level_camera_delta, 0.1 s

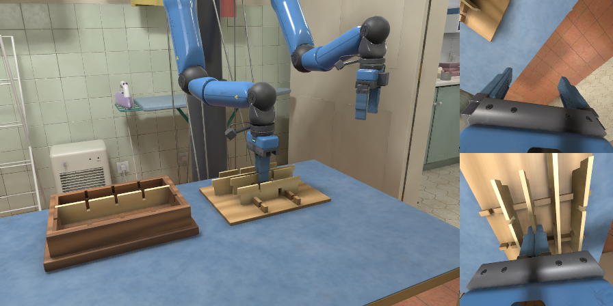R 81 371 915, 1 100 0, -40 0 92, 5. L 392 216 1007, 0 100 0, 62 0 79, 94. Camera 1252, -1 31 95, 100 3 0

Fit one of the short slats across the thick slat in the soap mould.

R499464499500500500496 L500500500
